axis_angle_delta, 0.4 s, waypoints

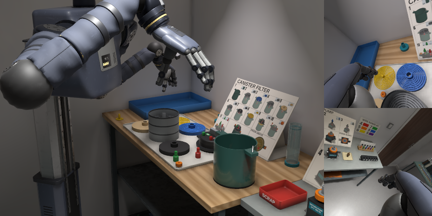R 448 -278 1361, 0 0 -100, 100 0 0, 96, tips 15 -12 123, 21 106 124, 4 106 125, -13 107 122, -28 104 102. L 142 614 1104, 2 -2 -100, -17 -99 1, 96, tips 15 12 123, 21 -106 124, 4 -106 125, -13 -107 122, -28 -104 102. Base. Camera 667 -1116 1578, -29 91 -31, 95 31 -1

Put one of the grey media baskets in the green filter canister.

right position: 0.0 0.0 0.0
left position: -1.3 0.5 0.3; rotation: 0.43 0.72 0.55 1.8
base: 0.0 0.0 0.0
